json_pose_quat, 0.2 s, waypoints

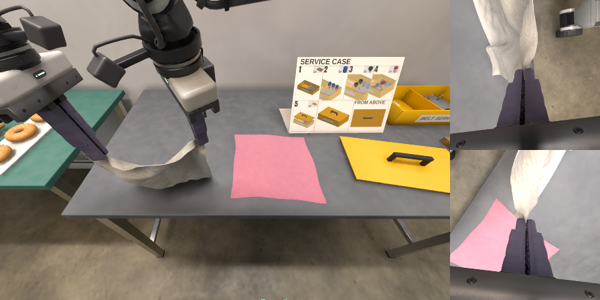R 415 53 249, 17 -6 -98, 85 51 11, 2. L 370 259 251, -4 -12 -99, -100 -3 5, 2. Base. Head 0 48. Camera 149 0 503, 67 0 -74, 0 -100 0
{"right": {"position": [0.415, 0.053, 0.249], "rotation": [0.086, 0.495, 0.865, 0.017], "gripper": 0.002}, "left": {"position": [0.370, 0.259, 0.251], "rotation": [0.059, 0.716, -0.695, 0.026], "gripper": 0.002}, "base": [0.000, 0.000, 0.000], "head": [0.001, 0.836]}

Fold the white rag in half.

{"right": {"position": [0.381, 0.053, 0.272], "rotation": [0.060, 0.562, 0.825, 0.009], "gripper": 0.000}, "left": {"position": [0.350, 0.274, 0.273], "rotation": [0.050, 0.713, -0.700, 0.004], "gripper": 0.000}}
